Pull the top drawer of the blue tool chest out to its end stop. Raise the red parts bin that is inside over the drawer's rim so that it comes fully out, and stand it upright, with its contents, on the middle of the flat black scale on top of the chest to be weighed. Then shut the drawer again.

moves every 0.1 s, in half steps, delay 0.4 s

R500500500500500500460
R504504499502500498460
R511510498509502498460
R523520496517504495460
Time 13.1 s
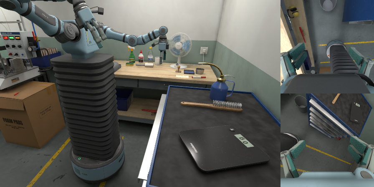C525 R456523434548586482527466410120e369475432 L541574563500600500476500403120e485535576

R536532495524506492460
R542538492529508489500
R545540490533508488500
R545542490533510486500
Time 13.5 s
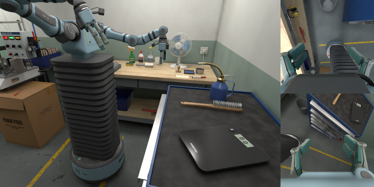C525 R457524433549586485526470408085e370477431 L541574563500600500476500403120e485535576

R542544492533510486500
R540542494531510486500
R538542491529510485500
R538542491530510483500
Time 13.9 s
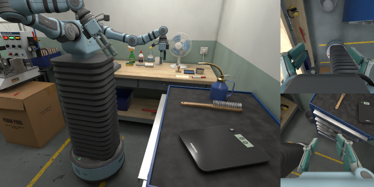C525 R467533431554584502519490402056e375487424 L541574563500600500476500403120e485535576

R538544493532512484500
R536544493532512484500e504550499
R532544492530514483500e504538501
R530542492528514483500
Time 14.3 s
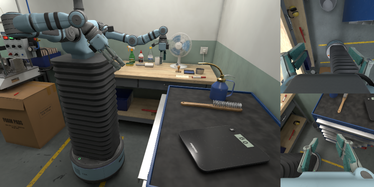C525 R475543430563576518513513402056e379502419 L541574563500600500476500403120e485535576

R528542493528514481500
R526542493530516481500
R524544492530516483500
R522542494528516483500
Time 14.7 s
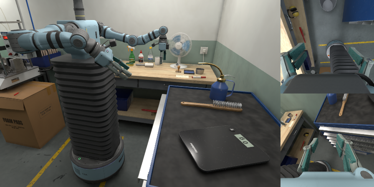C525 R482552428573562528507534406056e380517418 L541574562500600500476500403120e485535576

R521542496526518483500
R521544498526518483500
R521542498528518483500
R521540498528520483500
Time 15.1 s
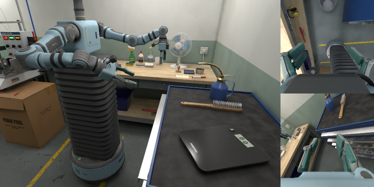C525 R488562427583545533504554416056e381534420 L541574563500600500476500403120e485535576

R519540498527520485500
R519542498527520485500
R520542500525522487500
R520542500527522489500
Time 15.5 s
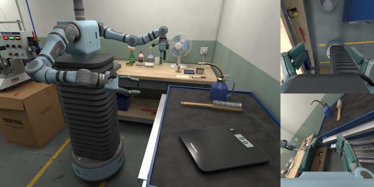C525 R492571426592527529502570429056e382551426 L541574563500600500476500403120e485535576

R520540500527522489500
R520542502527522489500
R522540502527522489500
R524540503528522491500
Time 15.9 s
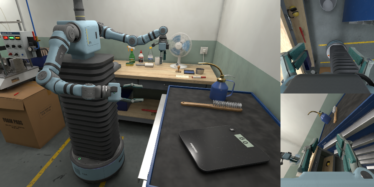C525 R497580426598512519500583444056e385564436 L541574562500600500476500403120e485535576

R524542505528522493500
R524542505529524496500
R526540505529524496500
R526538505529522496500
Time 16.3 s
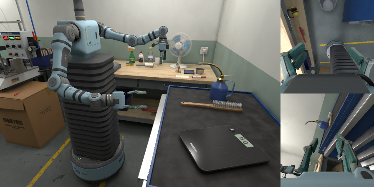C525 R502589426600501504501593463056e390574447 L541574563500600500476500403120e485535576

R524538505527520497500
R519530506522516500500
R513520505516510501500
R508512502510506502500
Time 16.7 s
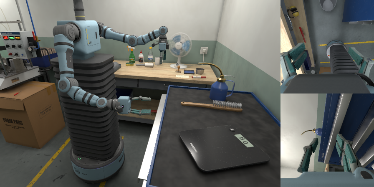C525 R508598427599497487501599484056e397581457 L541574563500600500476500403120e485535576

hold
R500500500
R500500500500500500500
hold
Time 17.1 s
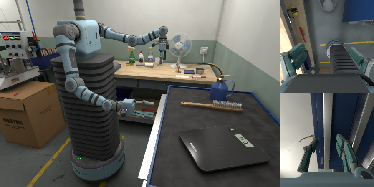C525 R511604428597499477500600499056e404583464 L541574563500600500476500403120e485535576

hold
R502498498
R513498494
R528496491
R542496486
R548496485
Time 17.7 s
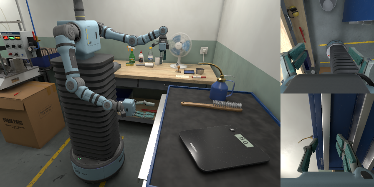C525 R512604428597500476500600500056e404583465 L541574563500600500476500403120e485535576

R539498489
R525500495
R511500498
hold
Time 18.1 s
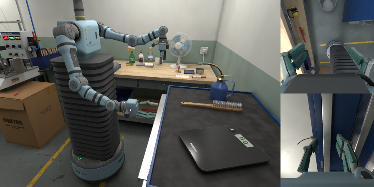C525 R517603426597499476500600500056e411581464 L541574563500600500476500403120e485535576

hold
hold
R500500500500500500460
R500500500500500500460
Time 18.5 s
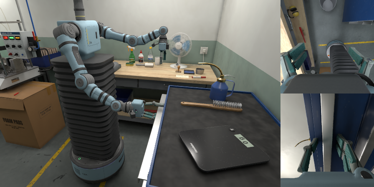C525 R524603425597500476500600500056e419577463 L541574563500600500476500403120e485535576

R500498500500500500460
R500498500500500500460
R498500500500500500469
hold
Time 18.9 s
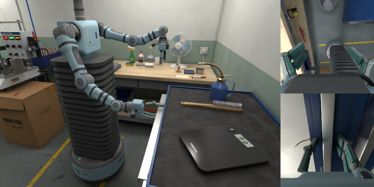C525 R523603425597500476500600500056e419577463 L541574563500600500476500403120e485535576

hold
hold
hold
R491498502
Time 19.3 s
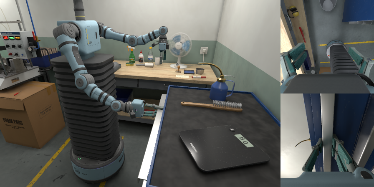C525 R524603425597500476500600500023e419577463 L541574563500600500476500403120e485535576

R481500504
R457500510
R429500519
R401500528
R384500528
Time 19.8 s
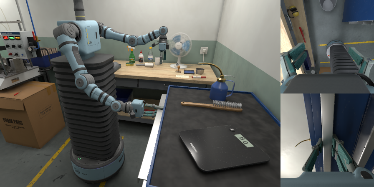C525 R523603425597499476501600500023e419578463 L541574563500600500476500403120e485535576

R388500529
R395500528
R397500527
R397500527
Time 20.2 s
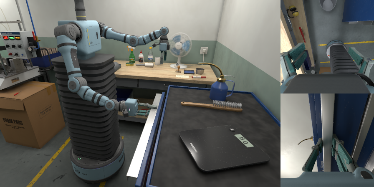C525 R512603428597500475500600500023e403583464 L542574562499600500476500403120e485535576

R395500528
R393500528
R393500528
R395500528
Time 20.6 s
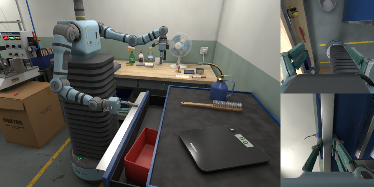C525 R488603433597499475501600500023e378583465 L541574563500600500476500403120e485535576

R395500528
R397500527
R403500526
R414500522
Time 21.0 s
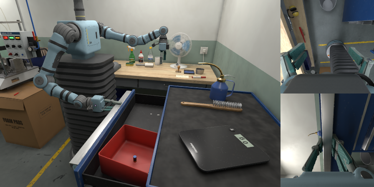C525 R465603439597499475501600500023e357576465 L541574563500600500476500403120e485535576

R433500518
R451500513
R467500510
R478500506
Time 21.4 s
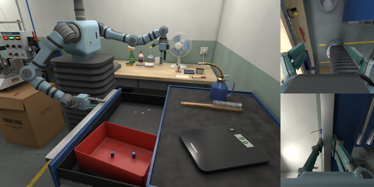C525 R443603444597498476502600500023e342565466 L541574562500600500476500403120e485535576

R487500504
hold
R489500504
hold
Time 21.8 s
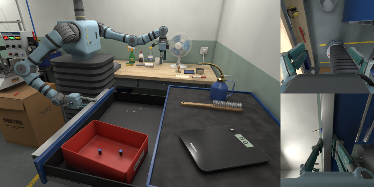C525 R432603447597498476502600500023e337559468 L541574562500600500476500403120e485535576

R489500504501500504521
hold
hold
hold
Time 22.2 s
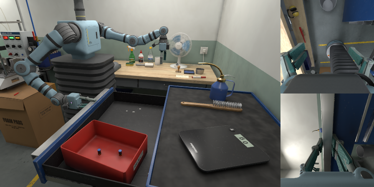C525 R432603447597498476502600500023e336559468 L541574562500600500476500403120e485535576

hold
hold
hold
R500500500
R500500500500500500500
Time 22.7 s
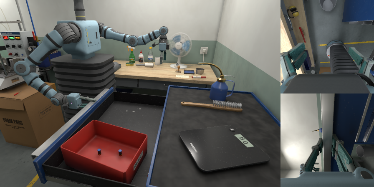C525 R432603447597499476501600500023e336559468 L541574562500600500476500403120e485535576

R491498502
R479496504
R463492501496498497500
R451486490491498496500
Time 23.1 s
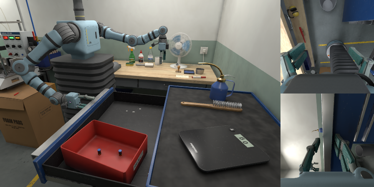C525 R430603448597500476500600500044e335558468 L540573563500600500476500403120e485535576

R450478466483496493500
R456474443476492489500
R463468430470492486500
R465462420466492487500
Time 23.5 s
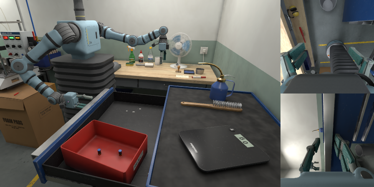C525 R426602448597499477501600499044e334555467 L541574563500600500476500403120e485535576

R470460415463492489500
R478460412465492493500
R489460410466494497500
R501462409465494501500
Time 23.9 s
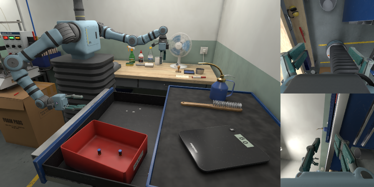C525 R416597437598490484507598483044e335548456 L541574563500600500476500403120e485535576

R516470407464496505500
R526476407466498510500
R534484411467502514500
R539490414468504516500
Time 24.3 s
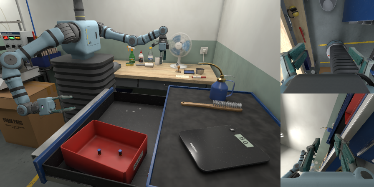C525 R411588418599484496513590459044e343542441 L541574563500600500476500403120e485535576

R542494419468506518500
R542498421470506521500
R541504424471508523500
R540506428471510523500
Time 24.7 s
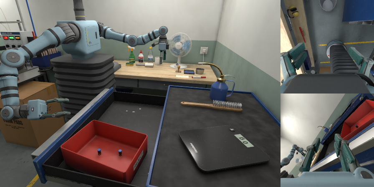C525 R416583399600492504509578438044e353539432 L541574562500600500476500403120e485535576

R538506430471512523500
R535508434473512525500
R533510437474512528500
R530510439474512528500
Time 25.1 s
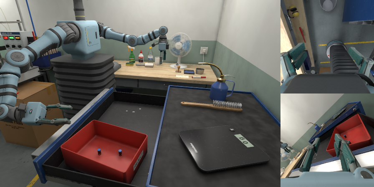C525 R425583383600507502497562422044e362540428 L541574563500600500476500403120e485535576

R530510443474512528500
R527512446476512528500
R522512451476512530500
R517512456478512530500
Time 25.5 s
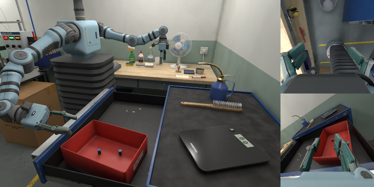C525 R433584370597524492483543412044e368539425 L541574563500600500476500403120e485535576

R511512465480512529500
R510512471480510529500
R506508481486508522500
R502504488491506513500
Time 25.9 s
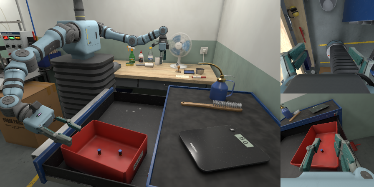C525 R439587359590540480470522407044e373537423 L541574562500600500476500403120e485535576

R501502494495504507500
hold
hold
hold
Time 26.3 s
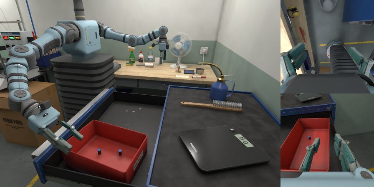C525 R441589354579552468461503408044e373533421 L541574563500600500476500403120e485535576

R493510503502500502474
R487522506503500505500
R482528507503500507500
R480532508502500509500
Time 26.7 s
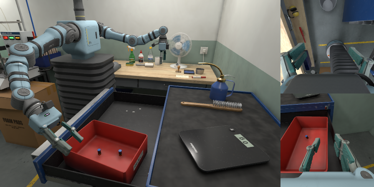C525 R442590353577554466459500409044e373532421 L541574563500600500476500403120e485535576

R480536508504502509500
R482536509505502507500
R484528507503500507500
R486522508503500507500
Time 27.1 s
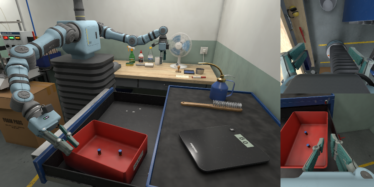C525 R439594354575557467460500409018e373534422 L541574563500600500476500403120e485535576

hold
hold
hold
R500500500
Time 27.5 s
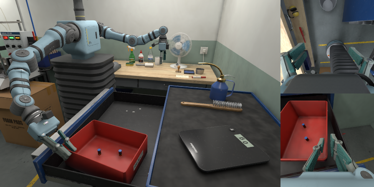C525 R435602355572562468459500409018e373538423 L541574563500600500476500403120e485535576

R500500500500500500482
hold
hold
hold
hold
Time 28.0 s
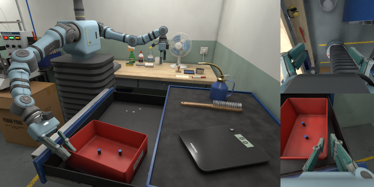C525 R435602356571563468459500409018e372538423 L541574563500600500476500403120e485535576

hold
R500492500
R500484500
R503472496500496498500
R505462493501492496500
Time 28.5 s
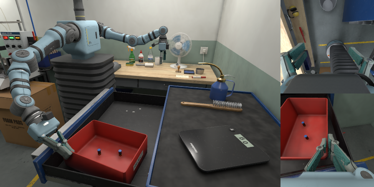C525 R435602356571563468459500409004e372538423 L541574563500600500476500403120e485535576

R511456486499490496500
R512460482498490498500
R509470485500494498500
R506480491
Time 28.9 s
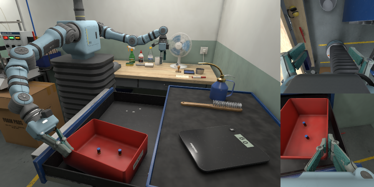C525 R435598355571563470461500408004e372535422 L541574562500600500476500403120e485535576

R503488494501500496500
R500492498500498498500
hold
hold
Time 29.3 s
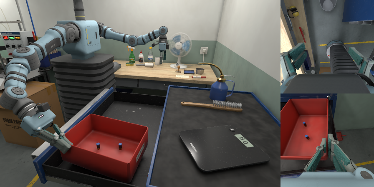C525 R437591352573564474467500406004e377535421 L541574562500600500476500403120e485535576

R502498502501500496500
hold
R500498502501500496500
hold
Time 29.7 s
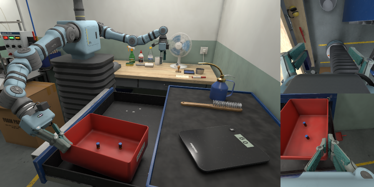C525 R437590351573564475468499405004e378536421 L541574562500600500476500403120e485535576

hold
hold
hold
R500496502
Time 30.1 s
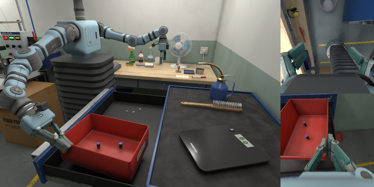C525 R437590351574563475468500405004e378536421 L541574562500600500476500403120e485535576

R499496504
hold
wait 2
R504490501
R508484500501498496500
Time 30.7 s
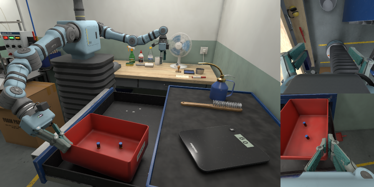C525 R437590351574563475468500405004e378536421 L541574562500600500476500403120e485535576

R513472498501494496500
R519456498501492496500
R525438497500490498500
R531420498500490498500
R537410499501492496500
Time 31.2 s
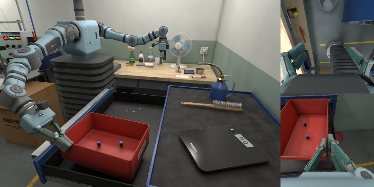C525 R438589351574563475468500405004e378535421 L541574562500600500476500403120e485535576

R545410501
R559426499
R574444498501504494500
R590466499501510494500
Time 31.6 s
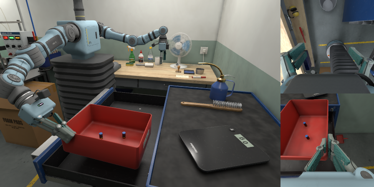C525 R443577350575563481475500403004e383532419 L541574562500600500476500403120e485535576

R598482499501516496500
R603492504499518494500
R602496508499520494500
R600502511501520494500
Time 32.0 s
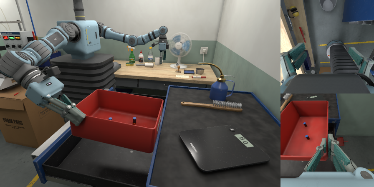C525 R455561350575564481476500403004e393529418 L541574562500600500476500403120e485535576

R599502515501522494500
R597504523501522496500
R591506526499522496500
R577508525501520494500
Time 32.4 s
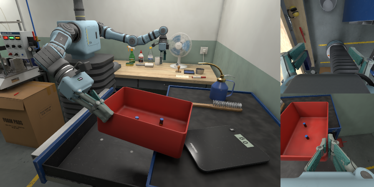C525 R476560351571564471462500407004e407532421 L541574562500600500476500403120e485535576

R561508522501516494500
R542506516501510494500
R526506513501506494500
R511504508
